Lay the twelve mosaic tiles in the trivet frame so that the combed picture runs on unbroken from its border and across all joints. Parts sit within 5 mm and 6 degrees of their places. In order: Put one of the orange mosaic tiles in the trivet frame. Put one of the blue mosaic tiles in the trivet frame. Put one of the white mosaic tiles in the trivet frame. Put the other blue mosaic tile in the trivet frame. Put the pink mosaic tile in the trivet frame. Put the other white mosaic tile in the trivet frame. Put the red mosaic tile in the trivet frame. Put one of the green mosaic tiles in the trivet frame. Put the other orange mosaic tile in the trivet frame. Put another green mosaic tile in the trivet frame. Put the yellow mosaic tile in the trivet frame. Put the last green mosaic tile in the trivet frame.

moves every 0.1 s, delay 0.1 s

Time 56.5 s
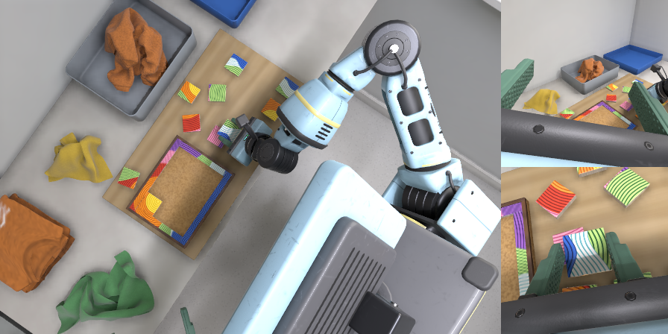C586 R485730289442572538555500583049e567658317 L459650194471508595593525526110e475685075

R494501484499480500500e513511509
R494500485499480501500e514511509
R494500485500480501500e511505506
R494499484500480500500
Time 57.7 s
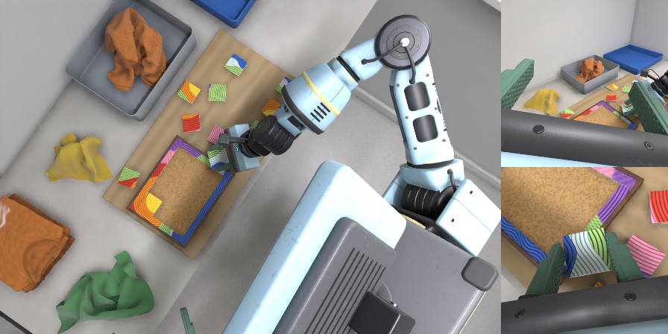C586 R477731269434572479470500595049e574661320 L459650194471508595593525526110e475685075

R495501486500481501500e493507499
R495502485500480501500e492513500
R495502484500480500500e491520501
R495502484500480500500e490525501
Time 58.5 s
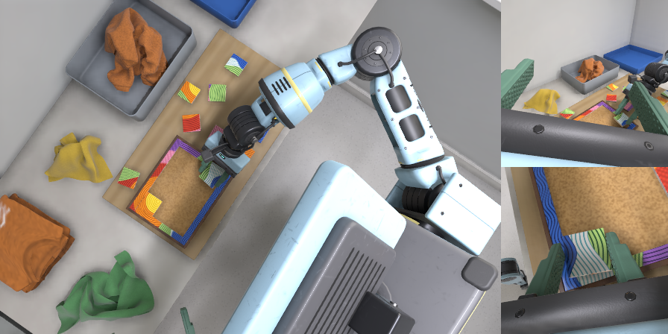C586 R473733257455572447424500565049e566675320 L459650194471508595593525526110e475685075

R499505496500492500500
R500503498
hold
hold
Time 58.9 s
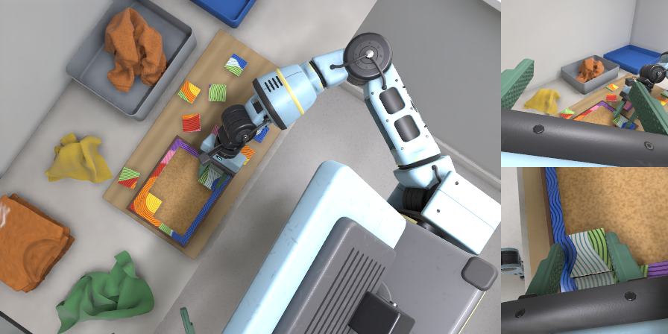C586 R473735255460572443418500557049e563680319 L459650194471508595593525526110e475685075

hold
R498502501
R497505501500499500500
R498508500
R500509500
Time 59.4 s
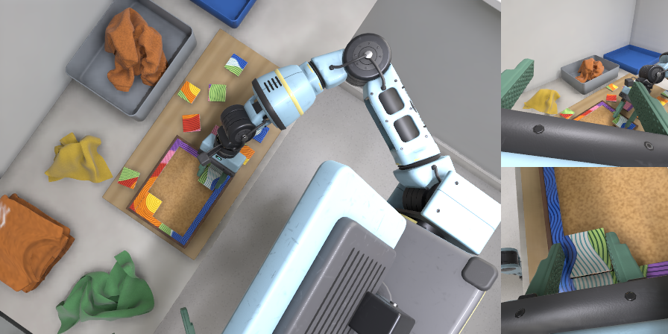C586 R472736256461572442417500556049e563681319 L459650194471508595593525526110e475685075

R502506500
R502503501
hold
R501501500
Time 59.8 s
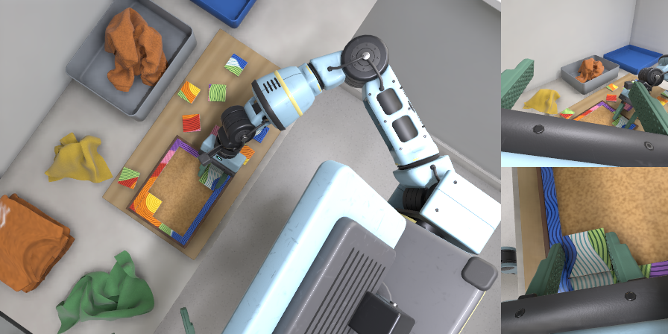C586 R472739256461572442417500556049e563683319 L459650194471508595593525526110e475685075

hold
hold
R501500500500500499511
hold
R500500500
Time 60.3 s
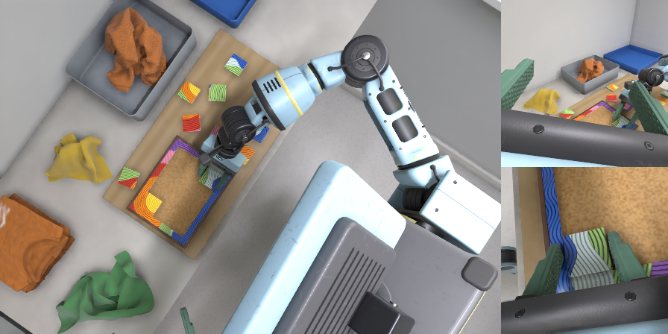C586 R473739256461572442417500556059e563683319 L459650194471508595593525526110e475685075

hold
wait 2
R500493500
R501487501
R504485505
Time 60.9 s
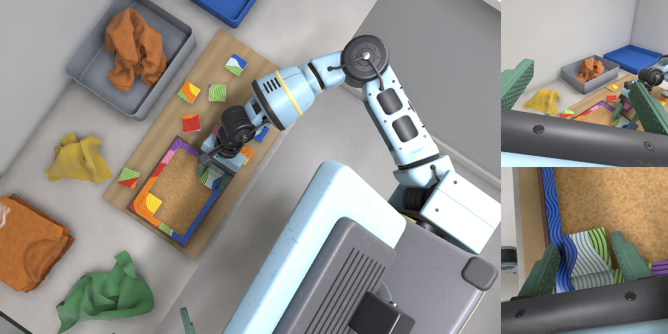C586 R473738256461572442417500556060e563682319 L459650194471508595593525526110e475685075

R509488511500499501500
R518491519e523495510
R526494526
R531496533
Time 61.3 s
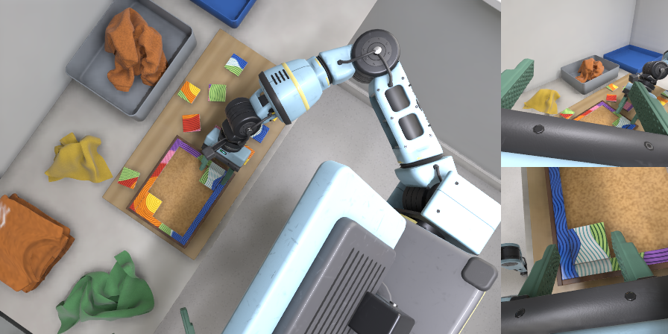C586 R477733260461572442417500555060e569680321 L459650194471508595593525526110e475685075

R535499537
R537501538500499499500
R536503538e543504507
R533506534e538503504
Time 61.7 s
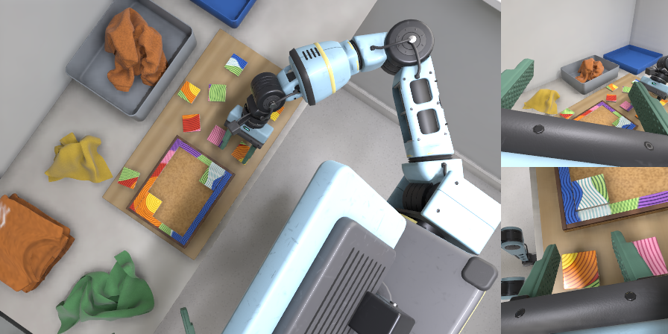C586 R492732275461572442417499555060e587681326 L459650194471507595593525526110e475685075

R528508529500499500500e532504502
R521509521
R514509514
R506505507
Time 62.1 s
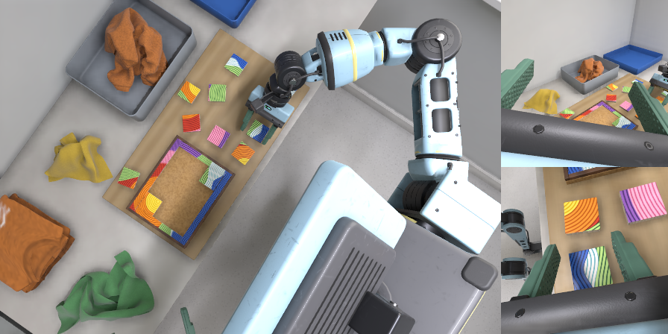C586 R504735288462572442416499554060e601683327 L459650194471508595593525526110e475685075

hold
R500501500
hold
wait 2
R500506501500499500500
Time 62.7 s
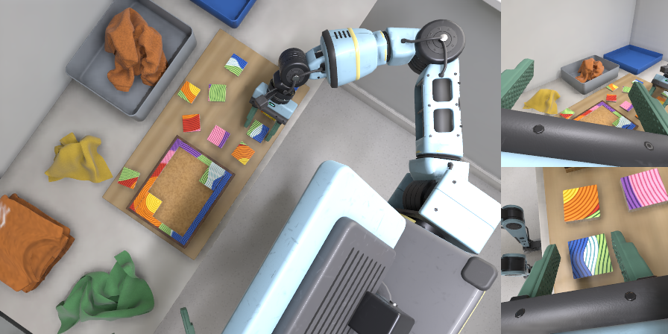C586 R506736290462572442416500554060e603684327 L459650194471508595593525526110e475685075

R500511502500498500500
R500512501
R500509500
R500505500
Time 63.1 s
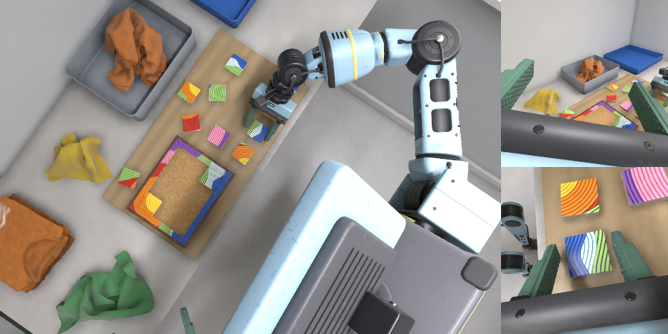C586 R506740290463572441415500553060e602685327 L459650194471508595593525526110e475685075

hold
hold
R500500500500500500485
hold
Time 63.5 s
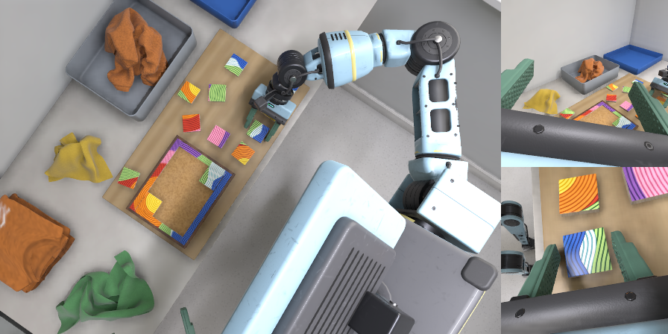C586 R506741290463572441415500553060e602686327 L459650194471508595593525526110e475685075

hold
hold
R500499500
R500493500500500500495
R499486499
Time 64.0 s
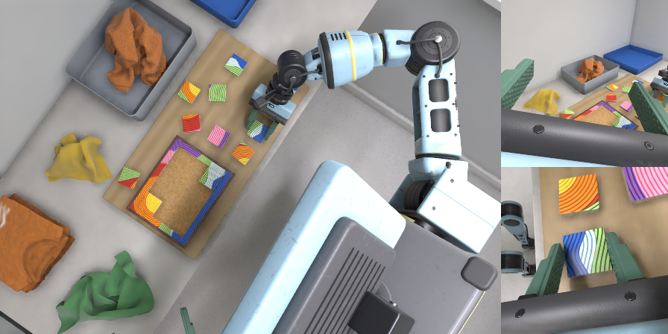C586 R506741290463572441415500553049e602686327 L459650194471508595593525526110e475685075

R495484495
R490486489499501500500
R483489479e483492500
R476490470500501500500
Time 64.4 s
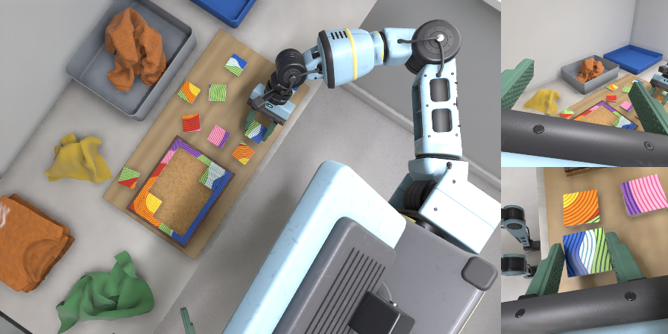C586 R504735288463572441415500553049e600684327 L459650194471508595593525526110e475685075

R470492463
R466494459
R464496457500501500500
R465496457e455492488
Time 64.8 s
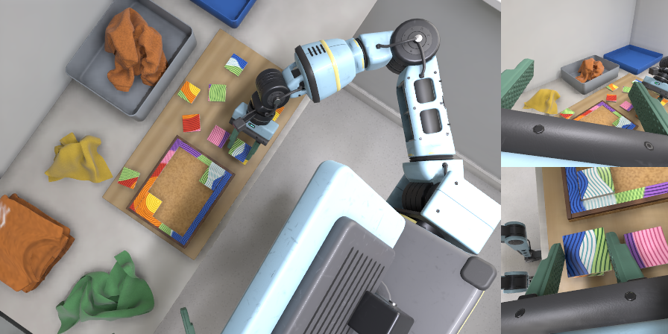C586 R491732273463572441416500554049e586681326 L459650194471508595593525526110e475685075

R465497457500501501500e454489484
R465499457500501501500
R465501457
R465502457500501500500
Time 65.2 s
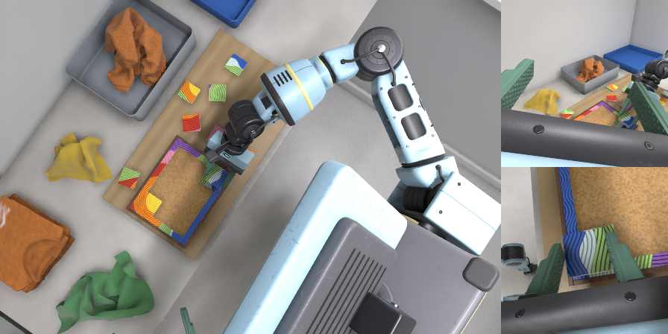C586 R476731254462572442416500555049e565678320 L459650194471508595593525526110e475685075

R465502458
R465503458500502501500
R468504461e463496468
R473506467e470499471
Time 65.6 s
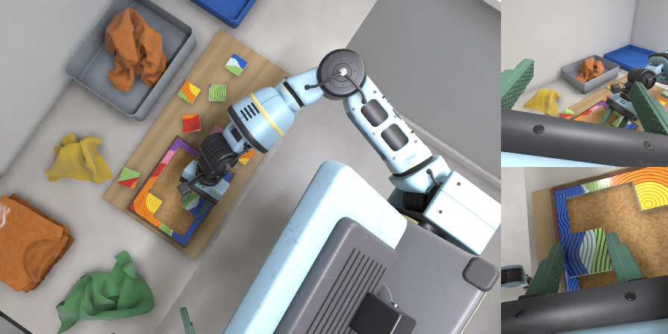C586 R460732236461571442417500556049e546677308 L459650194471508595593525526110e475685075

R480507477
R487506485500501500500
R494504493
R498502498
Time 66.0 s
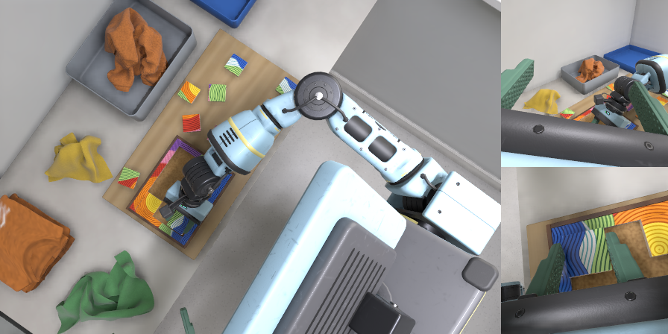C586 R451734225460571442418500557049e536678298 L459650194471508595593525526110e475685075

hold
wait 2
R500499500
hold
R500499500
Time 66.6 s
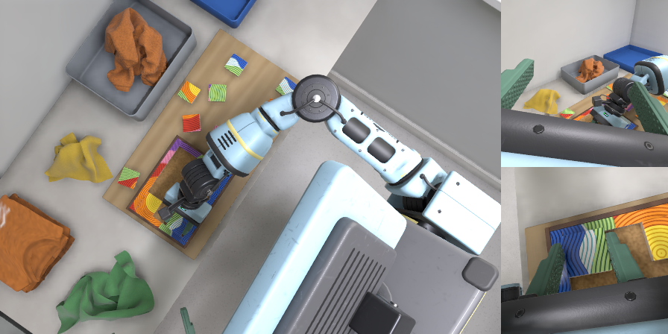C586 R451735224460571443418500557049e536678297 L459650194471508595593525526110e475685075

hold
hold
R502502499500499500500
R503506499500498500500
R502509499
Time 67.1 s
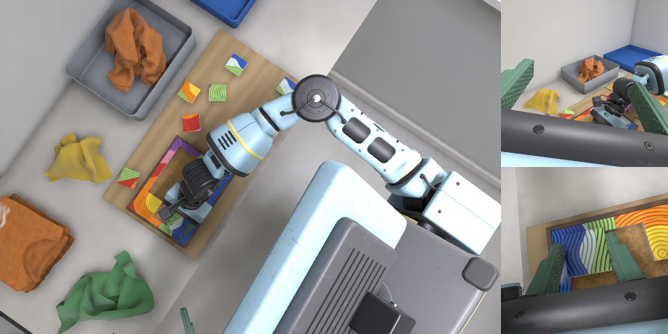C586 R451735224461571442417500556049e536679297 L459650194471508595593525526110e475685075

R500509500
R501506498
R501504498
hold
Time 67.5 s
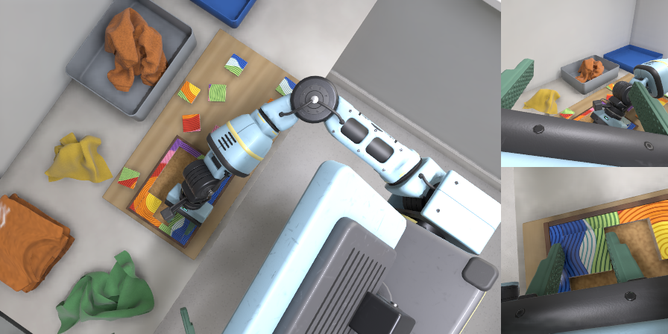C586 R452739223461571442417500556049e536681297 L459650194471508595593525526110e475685075

R500501499
hold
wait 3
R501500499500500500511
hold
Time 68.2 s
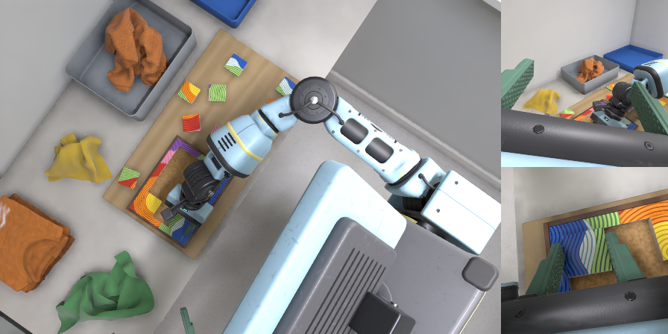C586 R452739223461571442417500556049e535681297 L459650194471508595593525526110e475685075

hold
hold
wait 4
R500500501
R500501501
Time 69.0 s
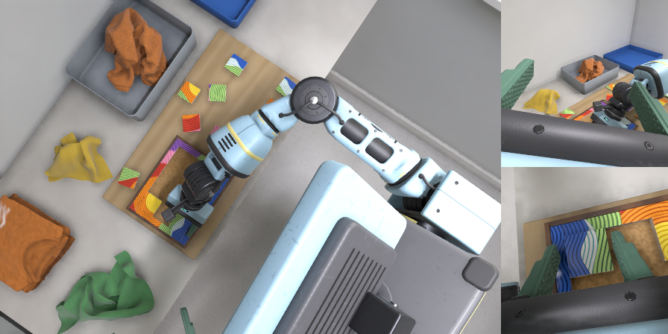C586 R452739223461571442417500556060e535681297 L459650194471508595593525526110e475685075

hold
hold
hold
R499493500
R500487501
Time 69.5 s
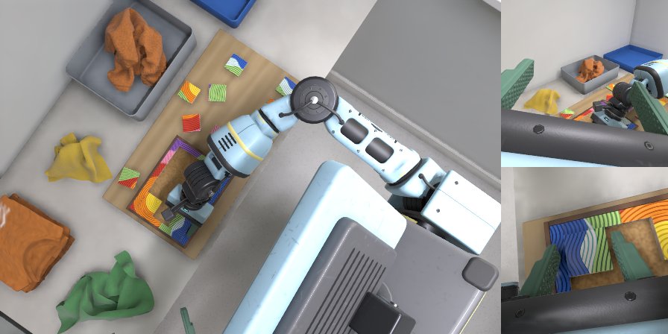C586 R452739223461572442417500556060e535681297 L459650194471508595593525526110e475685075

R504485506
R510488512
R517490521500501500500
R523492531
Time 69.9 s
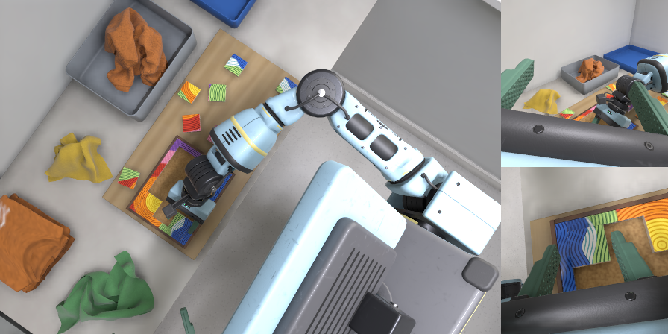C586 R455733227461572442417500556060e538678300 L459650194471508595593525526110e475685075

R529494539500501500500
R532495543500501500500
R534497545500501499500e542497529
R535498546
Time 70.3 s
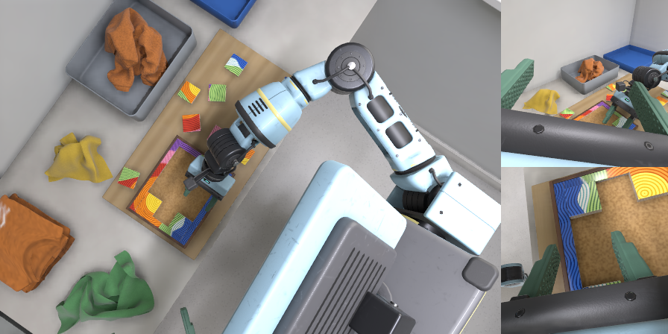C586 R467731244459572443418500558060e552676312 L459650194471507595593525526110e475685075

R535499545500501499500
R534500544
R534500545
R534501545500501500500e547504513
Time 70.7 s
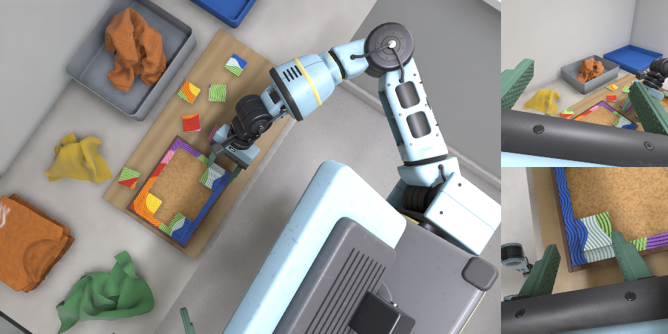C586 R482730263459572444419500559060e573677323 L459650194471507595593525526110e475685075

R534501545
R533501544
R534503545501501499500
R533503545
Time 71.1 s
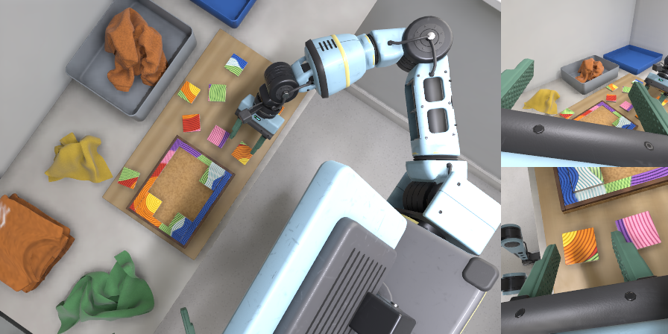C586 R497730283458572445420499560060e594680327 L459650194471507595593525526110e475685075

R534503545500501499500
R534503546e534502498
R534505546500501499500e532501496
R533505544e529504495
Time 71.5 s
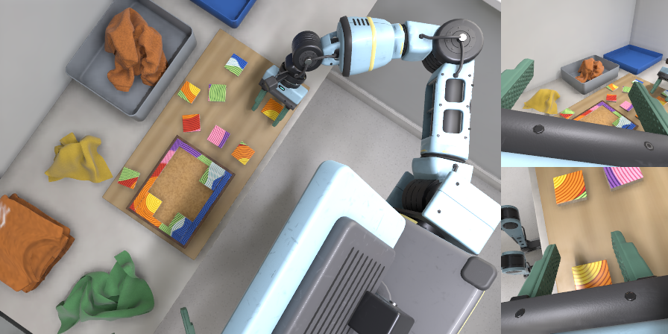C586 R512732302458572446421500561060e611682327 L459651194471508595593525526110e475685075

R530505541e524503495
R526508534500501499500e518502496
R519508526
R512508517
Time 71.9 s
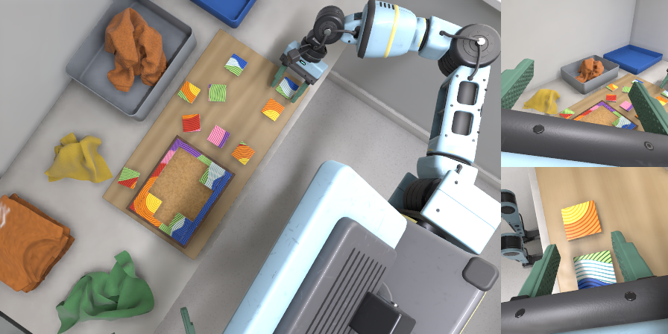C586 R525735318457573446422500563060e621683324 L459650194471508595593525526110e475685075

R505506508
hold
R500500500
R500500500
R500501500
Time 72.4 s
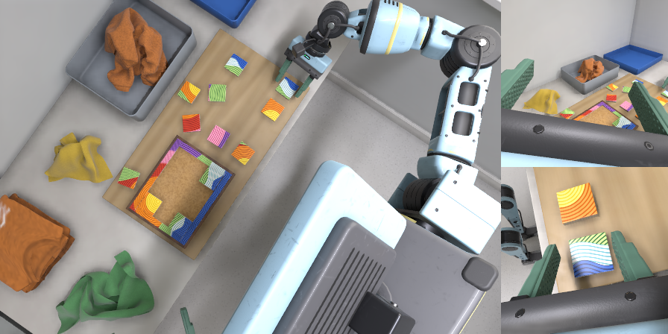C586 R527736321457573446422500563060e622684324 L459650194471508595593525526110e475685075

R499506501
R498511501500499500500
R499511501
R500509500
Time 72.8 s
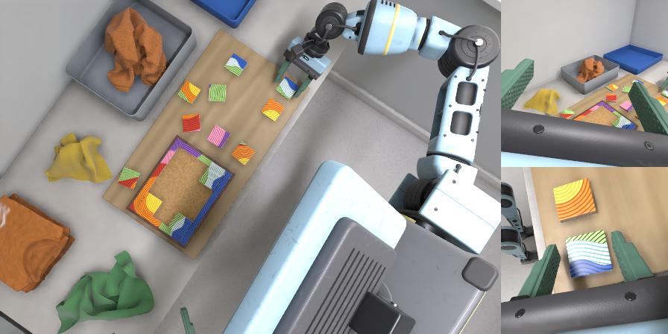C586 R527740322458573446421500562060e621684324 L459650194471508595593525526110e475685075

R500505500
hold
hold
hold
R500500500500499500485
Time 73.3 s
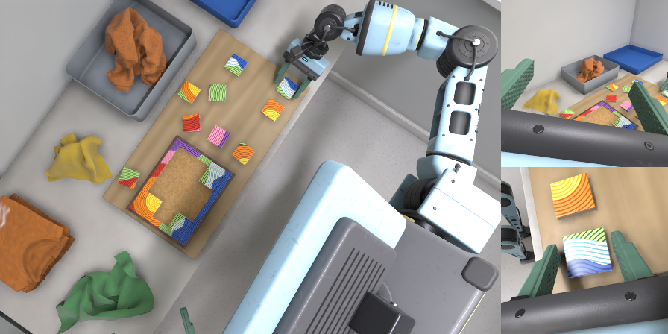C586 R527741322458573446421500562060e621685324 L459650194471508595593525526110e475685075

hold
R500500500
hold
R500496500500502500500
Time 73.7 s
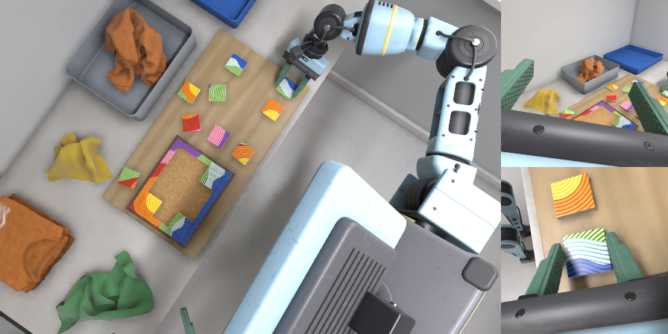C586 R527741322458573446421500561049e620685325 L459650194471508595593525526110e475685075

R500489500500504500495
R497485498500508500500
R493486493500512500500
R488488486500516500500
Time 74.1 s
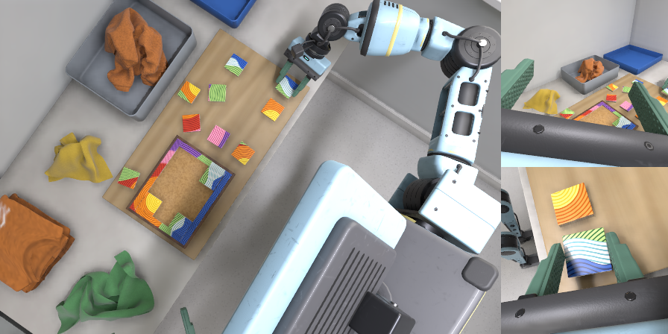C586 R526737321454573450427500568049e623684324 L459650194471508595593525526110e475685075

R482490478501518500500
R476492471501519500500
R472493466500519501500e493493503
R472494465499518501500e486491504
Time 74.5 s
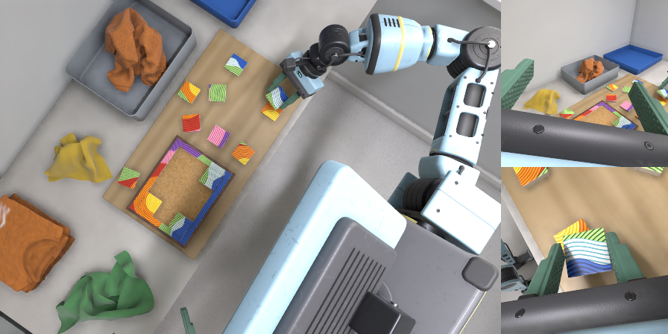C586 R517733311442574464447500585049e626683323 L459650194471508595593525526110e475685075

R474495467500517500500e482493505
R476497469500516500500
R477498470500515500500
R477499471499515500500
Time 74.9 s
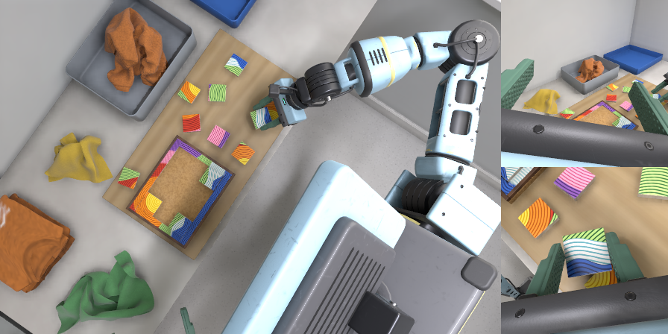C586 R506731297435573480469499595049e618680325 L459650194471508595593525526110e475685075

R476499470500516500500
R474499467500517500500
R471499465500518500500
R469500463500520501500
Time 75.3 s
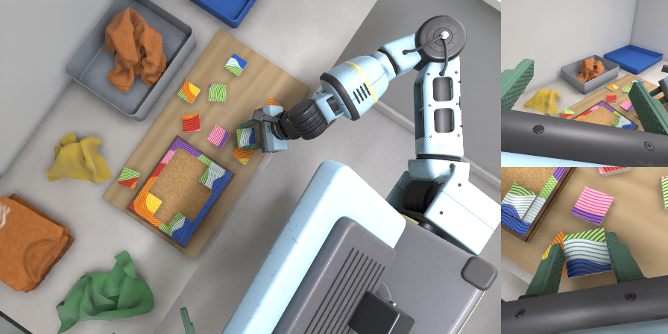C586 R495731284432573495492500600049e600679327 L459650194471508595593525526110e475685075

R469500462500520501500
R470501462500520500500e424504476
R470502462500520500500e426502469
R470502462501520500500e429504461
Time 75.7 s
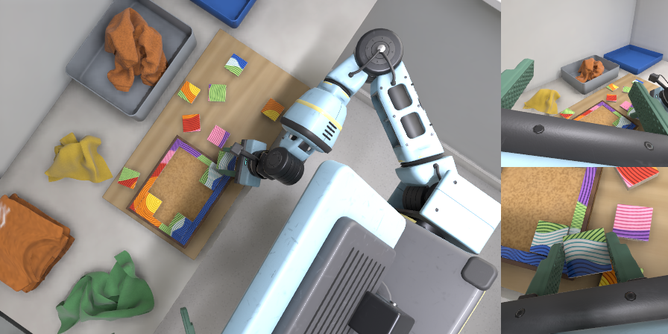C586 R482731267433573515521500598049e569682322 L459650194471508595593525526110e475685075

R471504463500520500500e436507455
R473504466500519500500e445507453
R478506471501516501500e458507458
R484507479500512501500
